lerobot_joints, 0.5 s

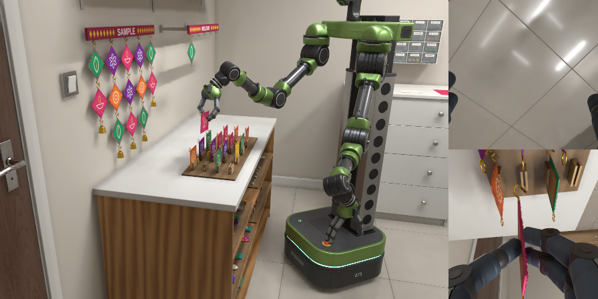R joints -19 53 72 -17 -77 -117, 802 40 999, 31 43 -85, -81 58 0, 0, tips 0 -9 144, 12 7 146, -12 5 146. L joints 41 32 52 -27 -114 -45, 442 594 632, 0 0 -100, -100 0 0, 126, tips 0 75 145, 12 -74 147, -12 -74 147. Torso joints 486. Base. Camera 1370 1629 1423, -36 -88 -32, -93 37 1
{"right_j1.pos": -19.0, "right_j2.pos": 52.5, "right_j3.pos": 71.6, "right_j4.pos": -17.4, "right_j5.pos": -77.1, "right_j6.pos": -116.8, "right_grip.pos": 0, "right_thumb_x.pos": 0.0, "right_thumb_y.pos": -8.9, "right_thumb_z.pos": 144.2, "right_index_x.pos": 11.5, "right_index_y.pos": 6.6, "right_index_z.pos": 145.7, "right_middle_x.pos": -11.5, "right_middle_y.pos": 4.7, "right_middle_z.pos": 146.2, "left_j1.pos": 40.8, "left_j2.pos": 32.2, "left_j3.pos": 51.9, "left_j4.pos": -27.3, "left_j5.pos": -113.9, "left_j6.pos": -45.4, "left_grip.pos": 100, "left_thumb_x.pos": 0.0, "left_thumb_y.pos": 75.2, "left_thumb_z.pos": 145.4, "left_index_x.pos": 11.5, "left_index_y.pos": -74.1, "left_index_z.pos": 146.5, "left_middle_x.pos": -11.5, "left_middle_y.pos": -74.1, "left_middle_z.pos": 146.5, "t1.pos": 485.7, "forward.pos": 0.0, "left.pos": 0.0, "turn_left.pos": 0.0}

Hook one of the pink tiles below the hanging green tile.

{"right_j1.pos": -5.2, "right_j2.pos": 39.7, "right_j3.pos": 99.2, "right_j4.pos": -0.8, "right_j5.pos": -82.3, "right_j6.pos": -122.8, "right_grip.pos": 0, "right_thumb_x.pos": 0.0, "right_thumb_y.pos": 1.7, "right_thumb_z.pos": 140.1, "right_index_x.pos": 11.5, "right_index_y.pos": -0.9, "right_index_z.pos": 142.5, "right_middle_x.pos": -11.5, "right_middle_y.pos": -4.2, "right_middle_z.pos": 142.2, "left_j1.pos": 40.9, "left_j2.pos": 32.3, "left_j3.pos": 51.8, "left_j4.pos": -27.3, "left_j5.pos": -113.9, "left_j6.pos": -45.4, "left_grip.pos": 100, "left_thumb_x.pos": 0.0, "left_thumb_y.pos": 75.2, "left_thumb_z.pos": 145.4, "left_index_x.pos": 11.5, "left_index_y.pos": -74.1, "left_index_z.pos": 146.5, "left_middle_x.pos": -11.5, "left_middle_y.pos": -74.1, "left_middle_z.pos": 146.5, "t1.pos": 485.7, "forward.pos": -0.1, "left.pos": 0.1, "turn_left.pos": 0.0}
